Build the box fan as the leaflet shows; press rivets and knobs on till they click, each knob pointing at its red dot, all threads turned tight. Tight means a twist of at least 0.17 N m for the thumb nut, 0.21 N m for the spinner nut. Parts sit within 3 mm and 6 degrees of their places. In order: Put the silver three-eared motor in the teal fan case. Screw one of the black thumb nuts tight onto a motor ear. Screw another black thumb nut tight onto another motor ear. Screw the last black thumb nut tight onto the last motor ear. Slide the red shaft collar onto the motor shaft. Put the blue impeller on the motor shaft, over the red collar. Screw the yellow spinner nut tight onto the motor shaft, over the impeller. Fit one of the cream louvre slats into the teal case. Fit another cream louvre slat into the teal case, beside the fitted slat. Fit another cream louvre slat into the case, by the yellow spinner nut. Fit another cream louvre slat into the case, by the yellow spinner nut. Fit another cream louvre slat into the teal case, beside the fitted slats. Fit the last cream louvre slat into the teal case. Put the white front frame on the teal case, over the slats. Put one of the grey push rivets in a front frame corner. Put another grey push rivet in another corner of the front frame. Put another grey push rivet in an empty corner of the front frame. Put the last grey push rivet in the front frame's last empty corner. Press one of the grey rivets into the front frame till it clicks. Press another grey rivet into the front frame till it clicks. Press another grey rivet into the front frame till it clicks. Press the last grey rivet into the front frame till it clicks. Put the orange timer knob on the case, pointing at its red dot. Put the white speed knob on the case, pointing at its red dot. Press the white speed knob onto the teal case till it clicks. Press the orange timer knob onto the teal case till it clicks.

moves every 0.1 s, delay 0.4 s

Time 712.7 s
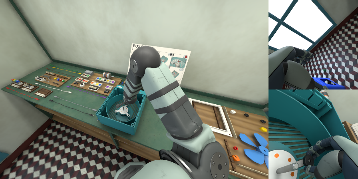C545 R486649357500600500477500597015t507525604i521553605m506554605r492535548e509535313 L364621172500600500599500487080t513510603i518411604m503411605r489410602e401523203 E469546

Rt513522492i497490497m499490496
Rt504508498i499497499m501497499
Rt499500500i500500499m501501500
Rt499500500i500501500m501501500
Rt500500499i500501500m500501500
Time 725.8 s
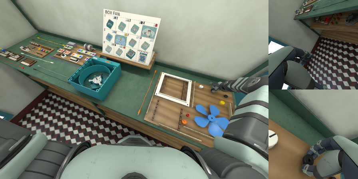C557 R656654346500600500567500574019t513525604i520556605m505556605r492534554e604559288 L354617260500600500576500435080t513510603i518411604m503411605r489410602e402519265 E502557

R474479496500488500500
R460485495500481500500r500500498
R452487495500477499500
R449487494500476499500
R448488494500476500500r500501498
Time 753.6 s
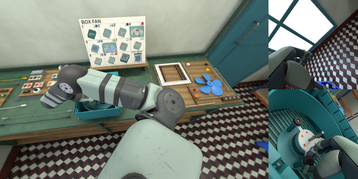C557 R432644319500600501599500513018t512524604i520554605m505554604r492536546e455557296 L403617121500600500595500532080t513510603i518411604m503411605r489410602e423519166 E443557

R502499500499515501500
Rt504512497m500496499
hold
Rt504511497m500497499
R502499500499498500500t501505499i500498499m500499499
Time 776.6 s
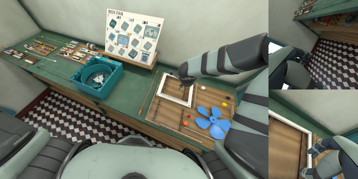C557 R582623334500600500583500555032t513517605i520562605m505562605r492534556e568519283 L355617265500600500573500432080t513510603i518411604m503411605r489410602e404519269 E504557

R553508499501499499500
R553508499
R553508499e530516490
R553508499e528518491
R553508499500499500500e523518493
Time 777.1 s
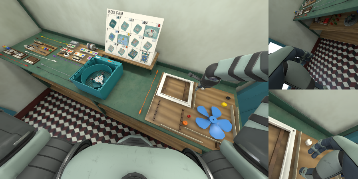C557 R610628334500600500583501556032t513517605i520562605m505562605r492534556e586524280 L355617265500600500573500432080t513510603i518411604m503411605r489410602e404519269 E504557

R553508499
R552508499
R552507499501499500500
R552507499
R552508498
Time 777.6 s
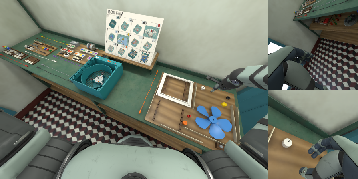C557 R639633334500600499582500558032t513517605i520562605m505562605r492534556e601533275 L355617265500600500573500432080t513510603i518411604m503411605r489410602e403519269 E504557

R551509499
R547509500
R532514499500499499500
R515517499
R504511499
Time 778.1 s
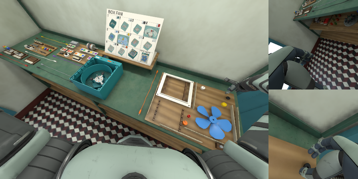C557 R668638334499600500581501558032t513517605i520562605m505562605r492534556e610547274 L355617265500600500573500432080t513510603i518411604m503411605r489410602e403519269 E504557

hold
R499499499
hold
R499500498
R495502492
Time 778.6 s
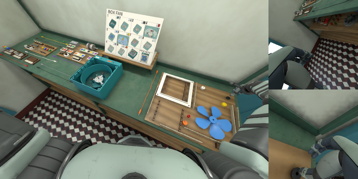C557 R680645334500600499581500559032t513517605i520562605m505562605r492534556e613563277 L355617265500600500573500432080t513510603i518411604m503411605r489410602e403519269 E504557

R492505486
R492509488501500500500
R496514493
R498517497
R499516499
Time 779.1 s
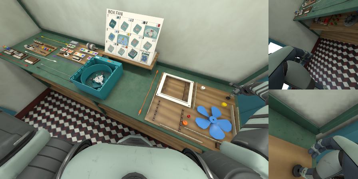C557 R678646332500600500581500559032t513517605i520562605m505562605r492534556e613561276 L355617265500600500573500432080t513510603i518411604m503411605r489410602e403519268 E504557

R500509500
hold
hold
R499499498
Rt500502500i500499500m500498500
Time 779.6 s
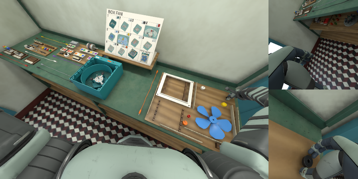C557 R677654329500600500581500559032t513517605i520562605m505562605r492534556e614563275 L355617265500600500573500432080t513510603i518411604m503411605r489410602e403519269 E504557

Rt500506500i500495500m500494500
R499499498t500509500i500492500m500491500
Rt500510500i500490500m500495500
Rt500504500i500495500m500494500
Rt500502499i500500499m500498499
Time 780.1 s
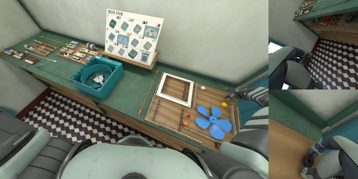C557 R677654330500600500581500559031t513518605i520561605m505561605r492534556e614564275 L355617265500600500573500432080t513510603i518411604m503411605r489410602e403519269 E504557

Rt501507498i499498499m500495498r500500498
Rt501512496i499497498m500495497
R500498500t501511497i499496499r500500497
R500490499t501511497i500495499m499494498
R498481499m499493498r500500498
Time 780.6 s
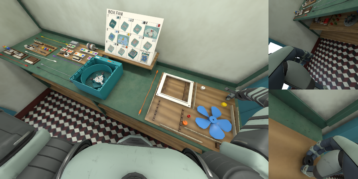C557 R677654329500600500581500559021t513522605i520555605m506555606r492534556e614564275 L355617265500600500573500432080t513510603i518411604m503411605r489410602e403519269 E504557

R493475499500498500500r500500498
R487473499500495500500r500500498
R472479498500489500500
R457486498500483500500t500510498i499496499m500494498r500500498
R449489498500480500500
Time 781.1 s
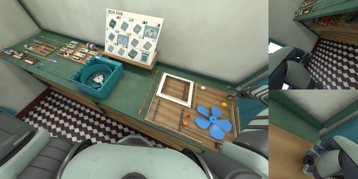C557 R676649329500600500580500559018t513524604i520555605m505555605r492534552e614561274 L355617265500600500573500432080t513510603i518411604m503411605r489410602e403519269 E504557

R447489498500479500500
R446489498500479500500t500510497r500501498
R446490498499479500500t500512497i499495499m500493498
R447490498499479500500t500510497i499496499m500494498e492481493
R447490498500479500500t500511497i499495499m500493498r500501499
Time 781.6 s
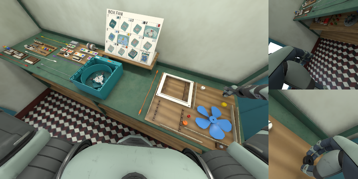C557 R656640329500600501561500579019t513523605i520555605m505555606r492534550e613544268 L355617265500600500573500432080t513510603i518411604m503411605r489410602e403519269 E504557

R447489498500479501500t500510497i499496499m500494497
R447489498500479501500
R447490498500479500500
R447490498500479500500i500496499m500494498
R447490498500479500500
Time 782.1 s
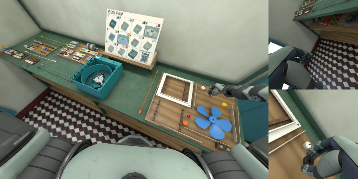C557 R627635328500600500525500597019t513523605i520555605m505555606r492535548e608532264 L355617265500600500573500432080t513510603i518411604m503411605r489410602e403519269 E504557

R446490498500479501500
R447490498500479501500
R447490498500479500500e486492505
R447490498500479500500
R447489498500479500500
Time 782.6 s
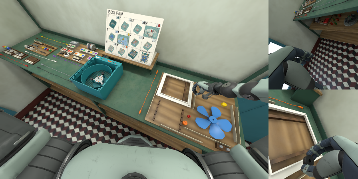C557 R598629328500600500486500599019t513523604i520555605m506555605r492536547e601524264 L355617265500600500573500432080t513510603i518411604m503411605r489410602e403519269 E504557

R447489498500479500500
R447490498500479500500
R447490498499479501500
R448490498499480501500
R451490498500481500500
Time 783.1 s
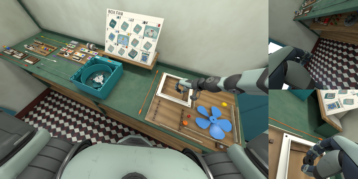C557 R568623327500600500448500585019t513523604i520555605m506555605r492536547e592518267 L355617265500600500573500432080t513510603i518411604m503411605r489410602e404519269 E504557

R455491498501482500500
R464493498500485501500
R476495498500490501500
R489497499500495500500
hold
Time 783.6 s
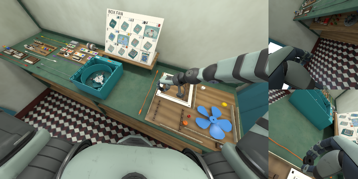C557 R540618327500600500420500560019t513523604i520555605m506555605r492536547e579515273 L355617265500600500573500432080t513510603i518411604m503411605r489410602e404519269 E504557

R501499499
hold
hold
R501500499
hold
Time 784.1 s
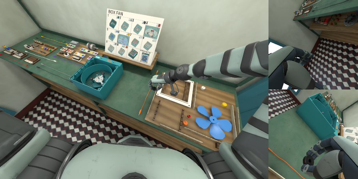C557 R531616327500600499413501549019t513523604i520554605m506555605r492536547e573515276 L356617265500600500573500432080t513510603i518411604m503411605r489410602e404519269 E504557

R501500500
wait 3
B501502501
B505510506
B511521512
R497500501500500500500 B516531518
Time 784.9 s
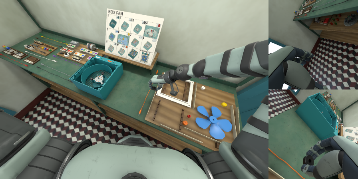C557 R531616327500600500413500549019t513523604i520555605m506555605r492536547e573515276 L355617265500600500573500432080t513510603i518411604m503411605r489410602e404519269 E504557

B520540522
B524548526
Rt502510498 B526553530
B527556532
B528557532
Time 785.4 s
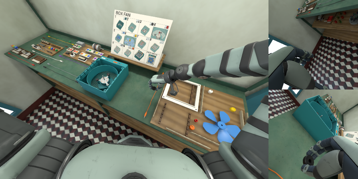C557 R530617327499600500413500549019t513523604i520554605m506555605r492536547e575515275 L355616266500600500573501432080t513510603i518411604m503411605r489410602e405519269 E504557

B527556532
B525553530
B523548527
B520541523
B516532518
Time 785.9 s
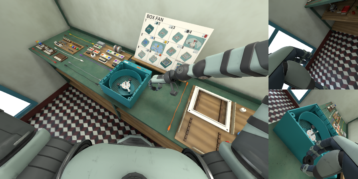C557 R531616327500600500413500549019t514523605i520555605m506555605r492536547e577515274 L355617265500600500573500432080t513510603i518411604m503411605r489410602e407519268 E504557

B511521512
Rt499510497 B506510506
hold
hold
hold
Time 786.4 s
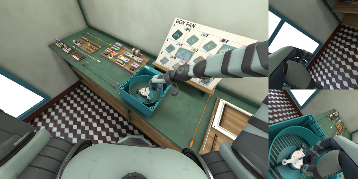C557 R532616326500600500413500549019t514523605i520555605m506555605r492536547e577515274 L356617265500600500573500432080t513510603i518411604m503411605r489410602e407519268 E504557

hold
hold
hold
hold
hold
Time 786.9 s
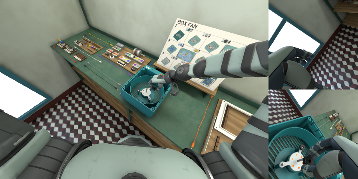C557 R531616327500600500413500549019t513523604i520554605m506555605r492536547e573515277 L355616265500600501573500432080t513510603i518411604m503411605r489410602e403519269 E504557

E497500
E480500
E451500
E417500
E390500
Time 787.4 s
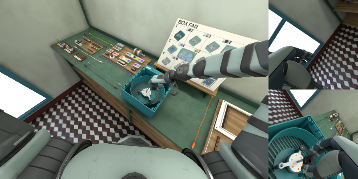C557 R531616327500600500413500549019t513523604i520554605m506555605r492536547e574515277 L355617265500600500573500432080t513510603i518411604m503411605r489410602e404519269 E504557

E376500
E378500
E397500
E430500
hold
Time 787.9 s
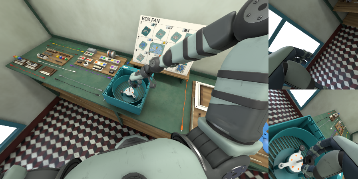C557 R495616332500600500401500515019t513523604i520554605m506555605r492536547e553515300 L353617211500600500593500463080t513510603i518411604m503411605r489410602e397519232 E483557

hold
hold
hold
hold
hold
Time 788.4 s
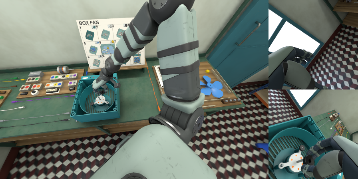C557 R453616320500600500404500471019t513523604i520554605m506555605r492536547e519515316 L377617151500600500600500506080t513510603i518411604m503411605r489410602e408519188 E458557

R501502500
R502514498
R504527496
R505537496500499500500t501510497i499495498
R504540496500499501500
R503534497
R503524498
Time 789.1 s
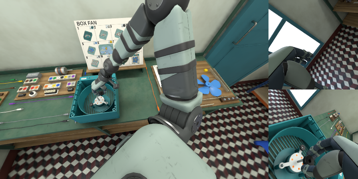C557 R453619319500600500405500470019t513523604i520554605m506555605r492536547e517516317 L377617149500600500600500507080t513510603i518411604m503411605r489410602e408519187 E457557

R502512499
hold
R501500500
hold
R501500500
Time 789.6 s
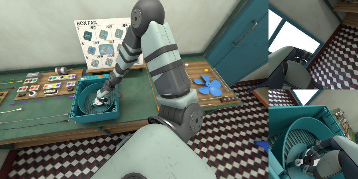C557 R454637317500600500405500469019t513523604i520554605m506555605r492536547e509528325 L377617149500600500600500507080t513510603i518411604m503411605r489410602e408519187 E457557

R499501498
R498504497
R499507498
R500509499
R501510499
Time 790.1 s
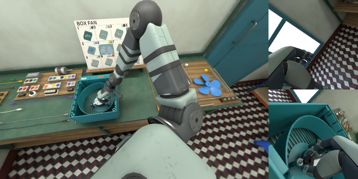C557 R454639317500600500405500469019t513523604i520554605m506555605r492536547e509529326 L377617149500600500600500507080t513510603i518411604m503411605r489410602e408519187 E457557

R501509500500503500500
R501505500500522500500
R501502499500542500500
R502501499500546500500e485494486
R502501499500542500500t502513497m499494498e486500490
